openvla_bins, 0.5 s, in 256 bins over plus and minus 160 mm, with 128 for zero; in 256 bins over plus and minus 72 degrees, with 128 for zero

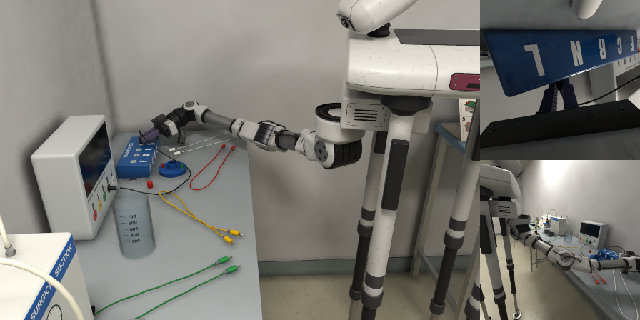R -364 -80 1549, -77 51 -38, 59 35 -73, 11. Base. Camera 688, -2 -89 -45

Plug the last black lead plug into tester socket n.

127 125 127 127 127 130 1 128 128 128
